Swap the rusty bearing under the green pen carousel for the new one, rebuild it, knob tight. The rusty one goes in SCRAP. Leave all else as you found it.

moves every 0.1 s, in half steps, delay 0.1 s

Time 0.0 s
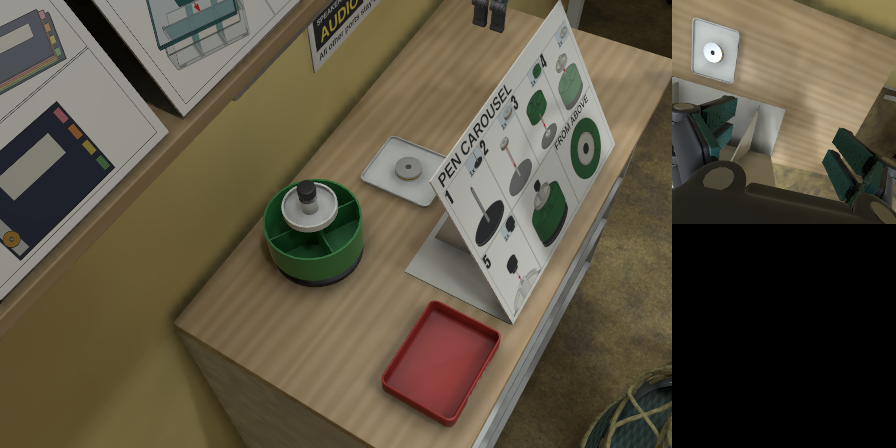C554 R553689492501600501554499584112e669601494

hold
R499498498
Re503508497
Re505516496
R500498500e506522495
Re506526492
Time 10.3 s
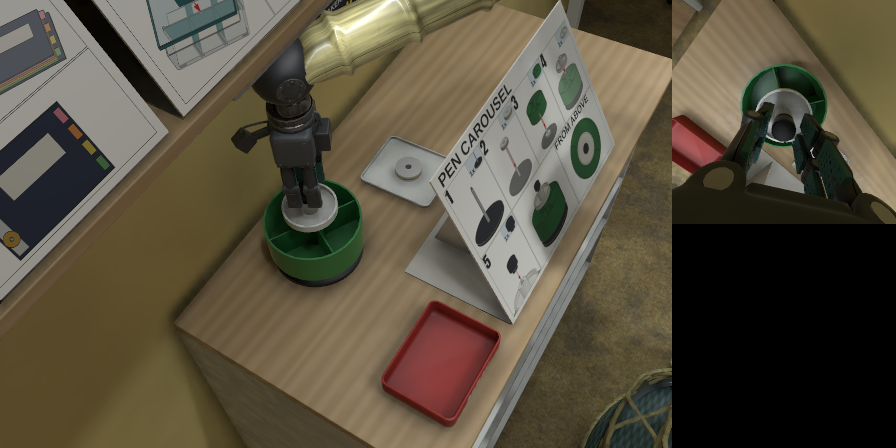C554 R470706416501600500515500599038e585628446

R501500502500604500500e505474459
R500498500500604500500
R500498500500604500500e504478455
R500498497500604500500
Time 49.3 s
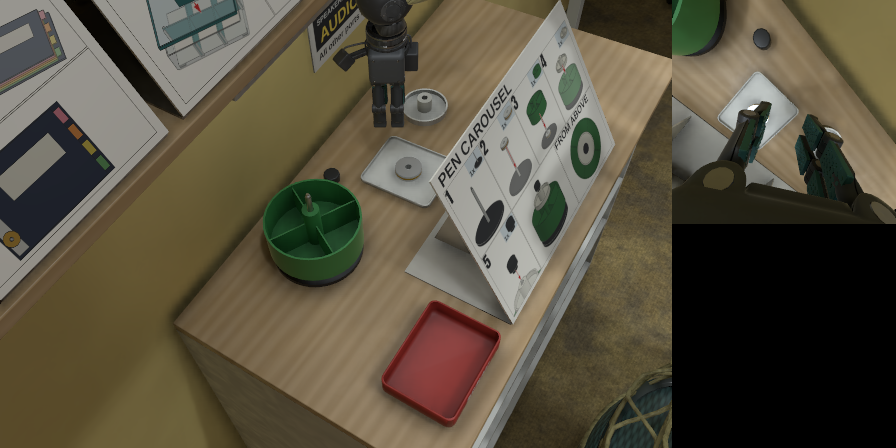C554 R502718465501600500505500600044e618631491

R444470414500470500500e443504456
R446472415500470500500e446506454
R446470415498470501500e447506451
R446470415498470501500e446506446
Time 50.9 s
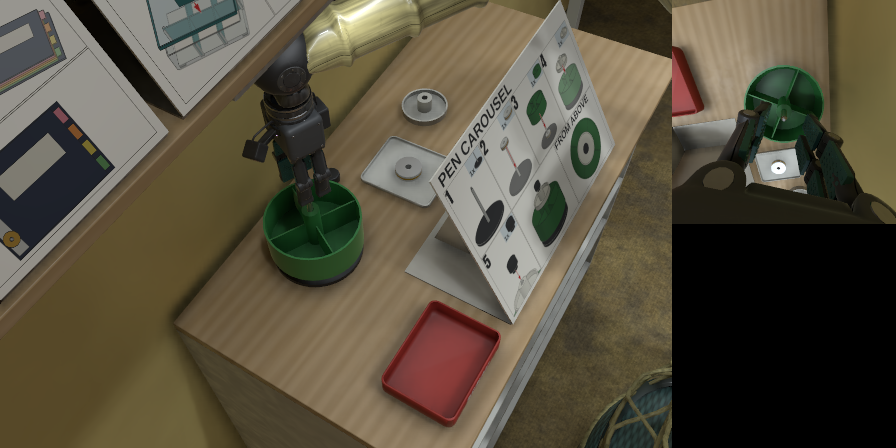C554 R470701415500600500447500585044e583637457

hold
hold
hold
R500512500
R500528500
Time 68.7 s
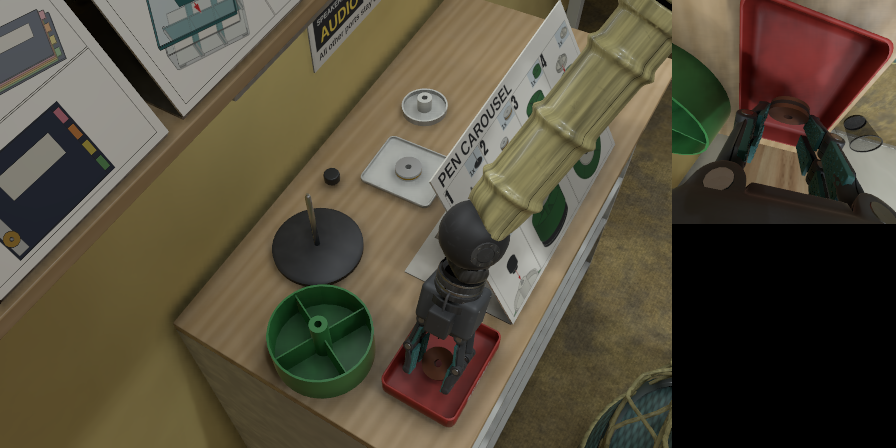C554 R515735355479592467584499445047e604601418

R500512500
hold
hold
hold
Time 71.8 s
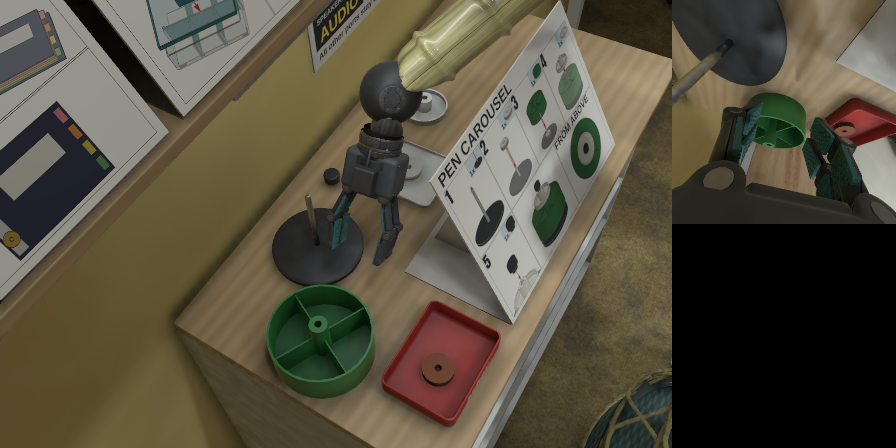C554 R491721401476582447590498457064e605619466

R536516597493494504500e548538590
R536516597493496504500e550542586
R536516597491494502500
R534516599491494502500
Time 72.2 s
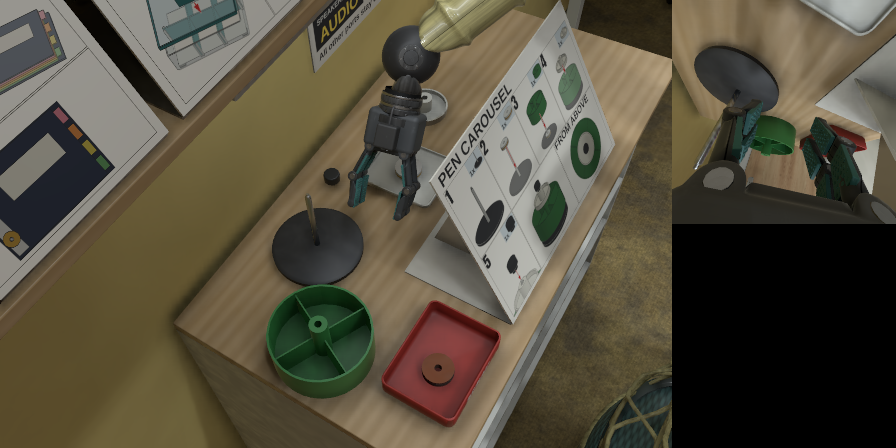C554 R499724423476577442592499461064e616628486

R534516599493494504500
R536516597493494504500e553548568
R536516597493494504500e552552563
R533516594493494504500
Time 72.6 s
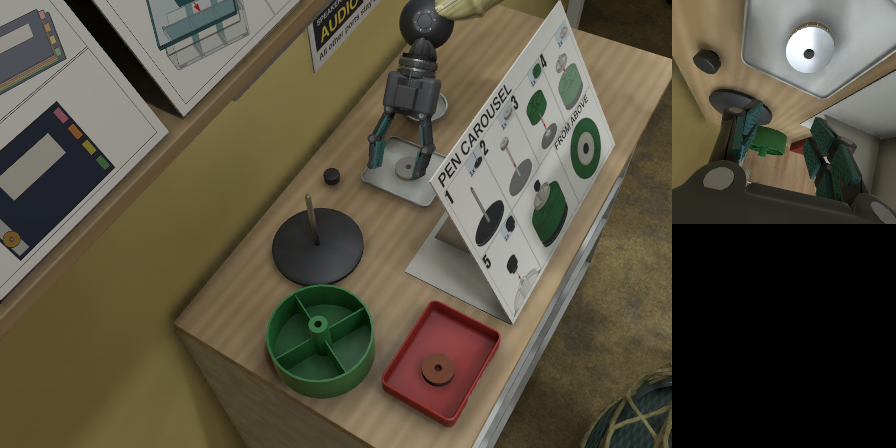C554 R506727445477573436594499465064e628638502

R531514585491494502500
R525510565494496502500
R514508545496498501500
R507504521
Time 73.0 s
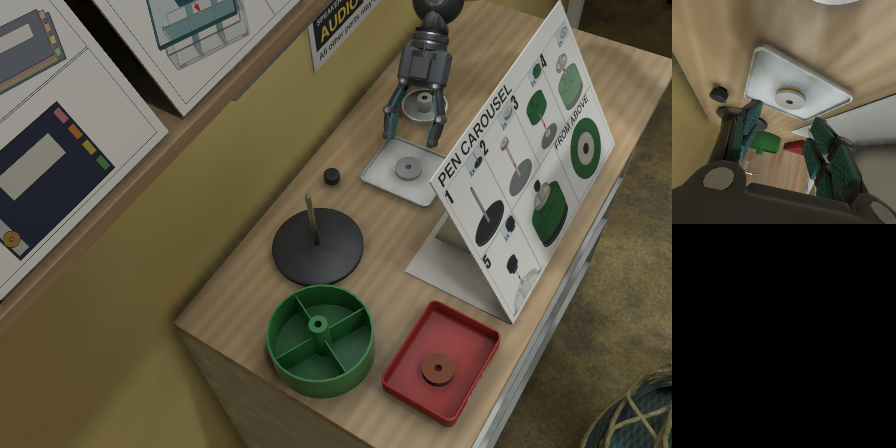C554 R512730462477568431595500468064e638647512

hold
R502498499
hold
hold
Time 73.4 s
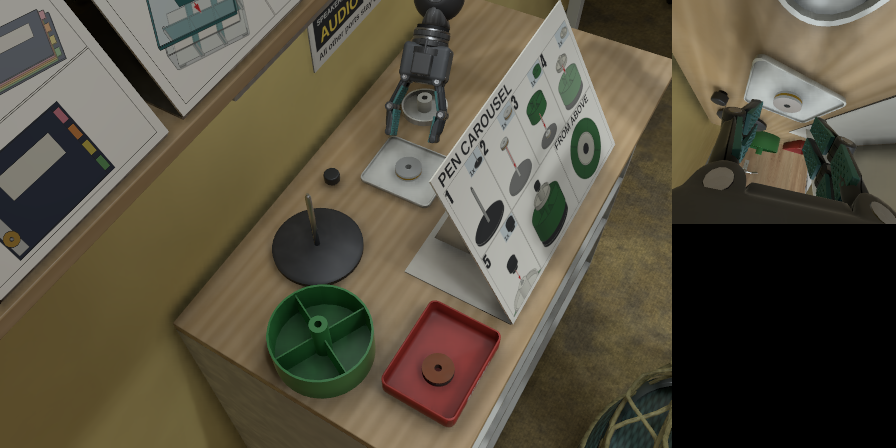C554 R513730464477568430595499469064e639648513

R499500498
hold
hold
hold
R497508490
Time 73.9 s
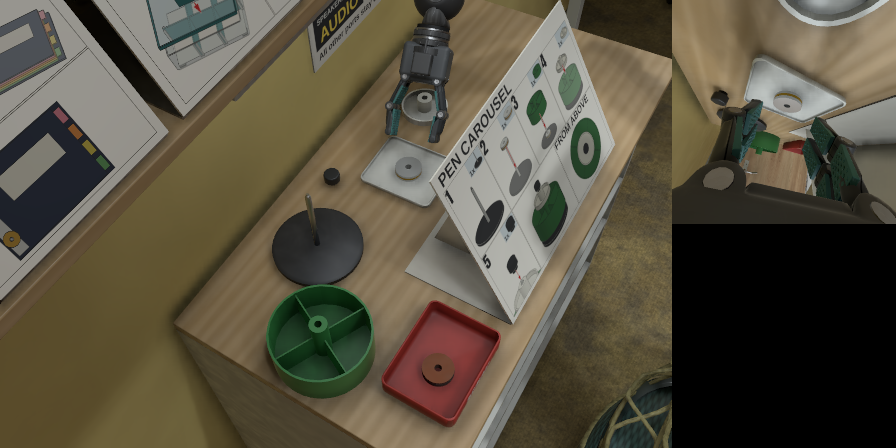C554 R513730464477568430595499469064e639648513

R495516478e490508500
R490528466e482512500
R489534462e476510496
R489530465e478510495
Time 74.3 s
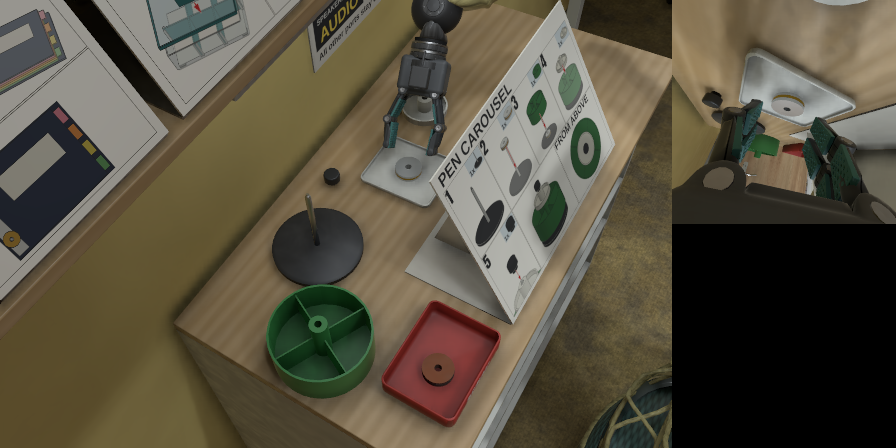C554 R512735458478568430595499469064e636649513

R492522475
R496512485
R498506491
hold
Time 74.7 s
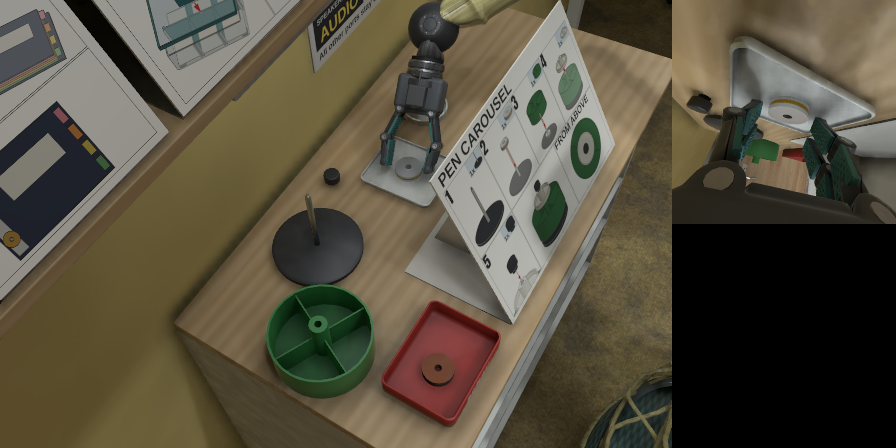C554 R510739454477568430595499469064e632651512

hold
R500498500500500500472
hold
hold
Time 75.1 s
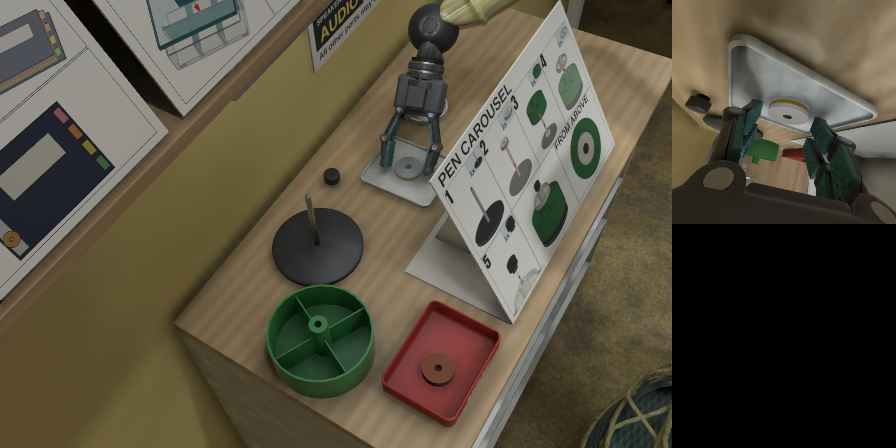C554 R510739454477568430595499469058e632651512

hold
hold
hold
R500484500
R497464497
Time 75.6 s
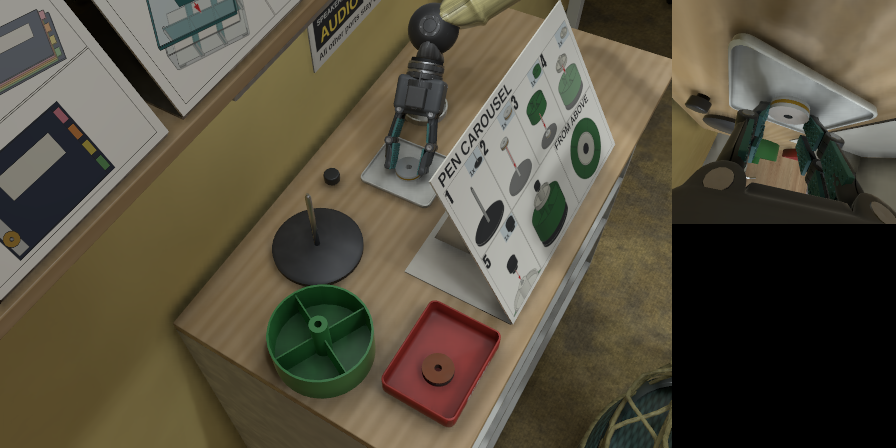C554 R510739454478568430595499469046e632651512

R489442486501502502500
R477432475501508502500e499462480
R461430462500516500500e489458470
R448432449500522500500e480452460
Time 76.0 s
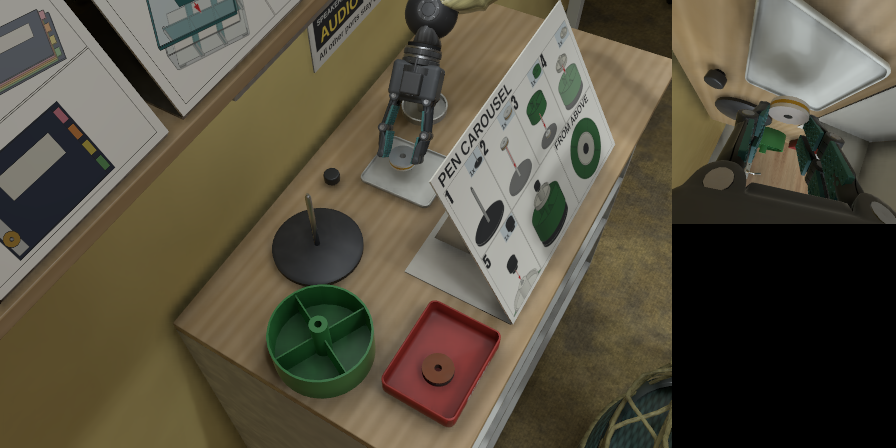C554 R506727450474568432594500465046e633645509

R440436443500522500500e473450452
R440436443500522500500e471448449
R441436445500524500500e473448445
R441438445501524502500
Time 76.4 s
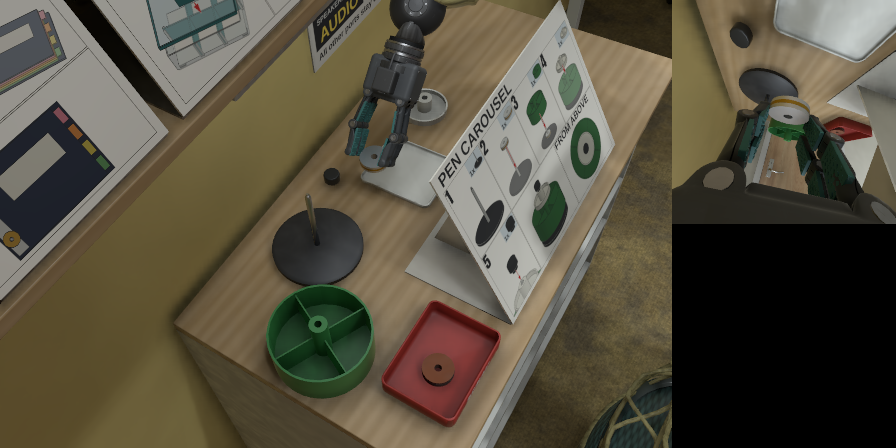C554 R494713438464569437586499450046e627634499

R439442441500524503500
R436452438498526501500
R435470437500526500500
R436486438501524502500
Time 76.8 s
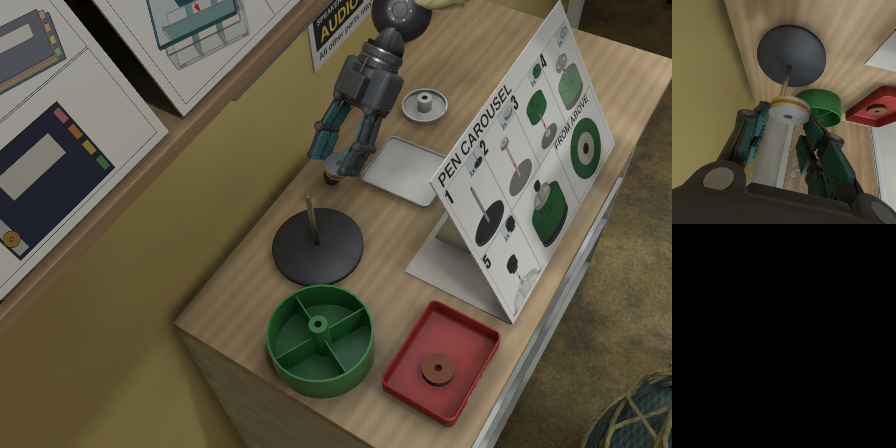C554 R480701425453569444576499435046e620623484

R449498451501520502500
R467502470501514502500e475492466
R485500489e488500489
R497500497498502501500e497500497
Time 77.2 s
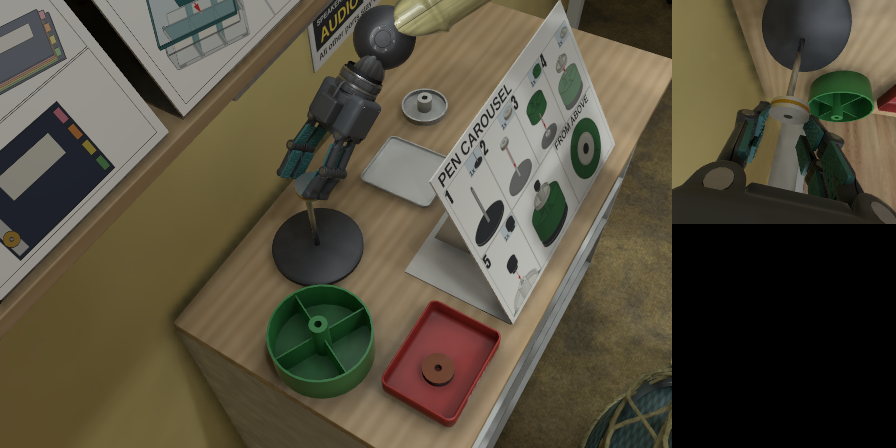C554 R471701415446569452567500426046e611617471

hold
R500500500
hold
hold
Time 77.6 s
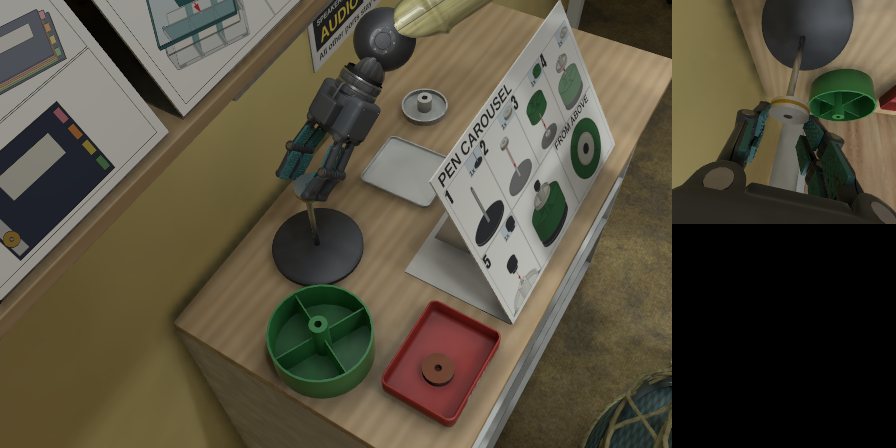C554 R470701415446568451567500425046e611617470

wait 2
R497502500
R492504499
R492506499
R497508500
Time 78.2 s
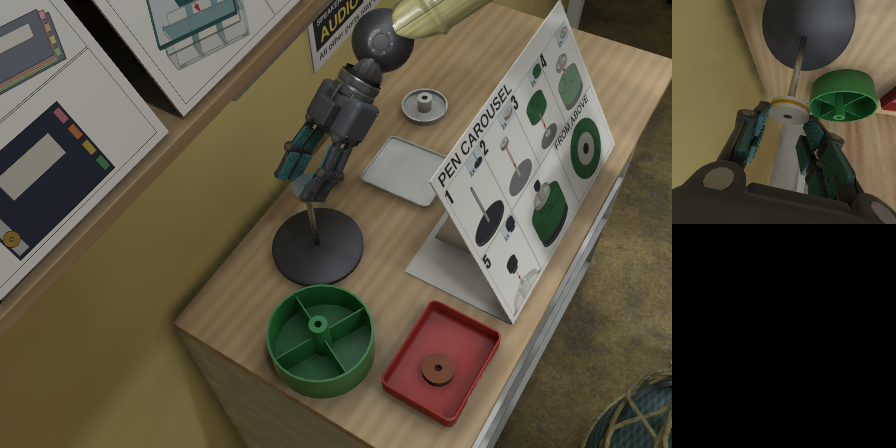C554 R470701415446568451567500425046e610618470

R500508500
R500508500
R502508499
R502508499
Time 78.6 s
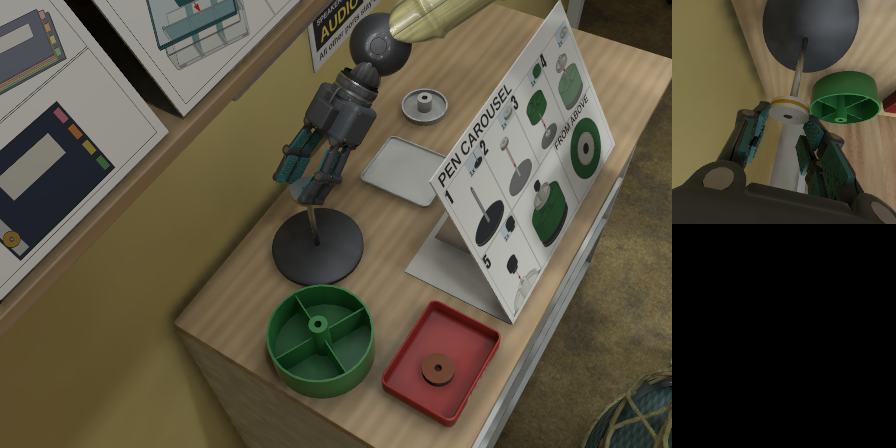C554 R469703415446568451567500425046e609619470

R500506500
R500506500
R500506500
hold
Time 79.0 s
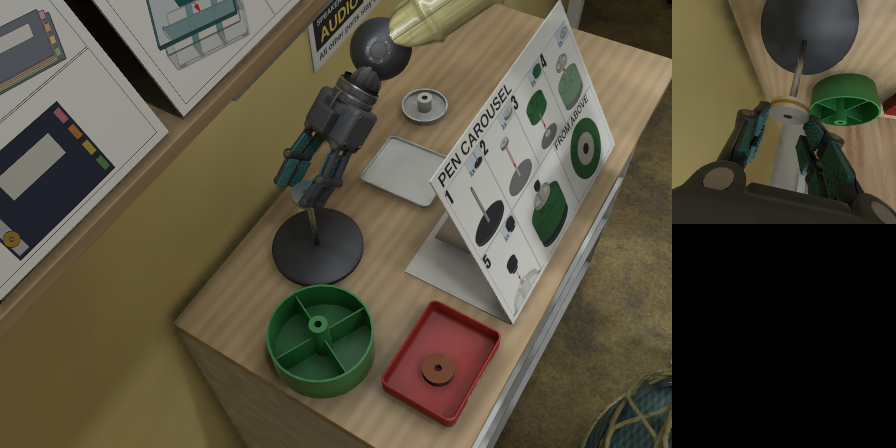C554 R469705415446568451567500425046e609620471

R500500500
hold
hold
R500518500
R500540500
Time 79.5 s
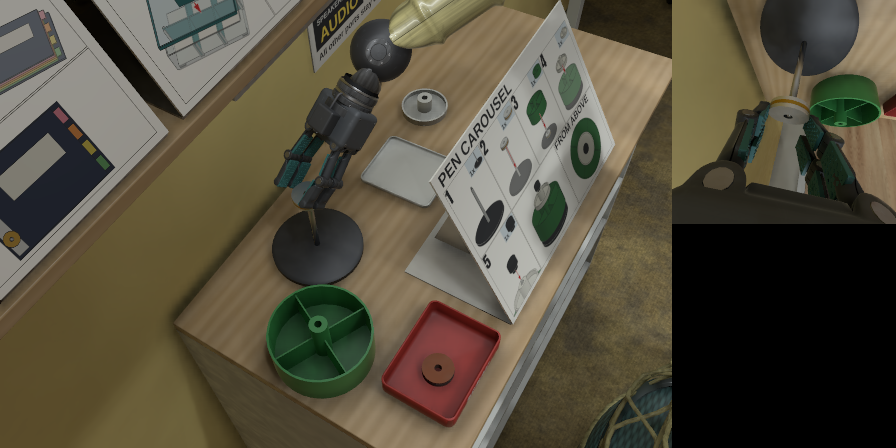C554 R469706415446568451567500425046e609620471

R499566498
R500584500
R500592500e471550524
R500590500e471552524
